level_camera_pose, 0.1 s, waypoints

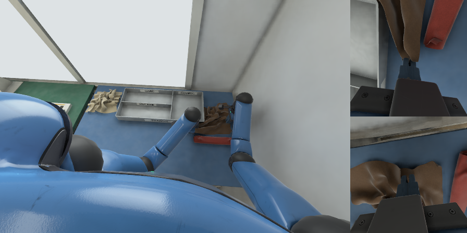R 347 753 415, 0 100 1, -4 1 -100, 4. L 83 736 345, 1 99 14, -7 14 -99, 3. Base. Camera 791, 0 86 51, 100 0 0
R587688354500600501496501400004 L521684336501599514493514401003 B500500500

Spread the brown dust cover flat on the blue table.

R585685346500600500497500400054 L521684336501599514493514401001 B501500500
